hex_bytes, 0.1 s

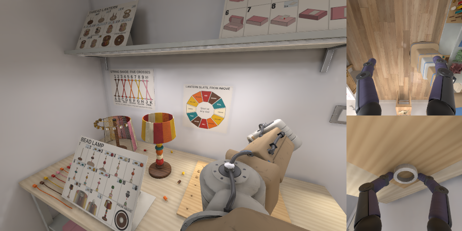R 493 569 570, 33 94 11, -31 0 95, 53, tips 0 -32 146, 0 37 147. L -518 299 -281, 0 100 0, 36 0 93, 126, tips 0 75 146, 0 -74 147. Base. Head -69 19. Camera 595, 0 33 95, 100 0 0

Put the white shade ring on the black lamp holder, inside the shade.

800800800800800800B8F8008687DC80076A7BF800800800800800800000800800800800800800800800800800800
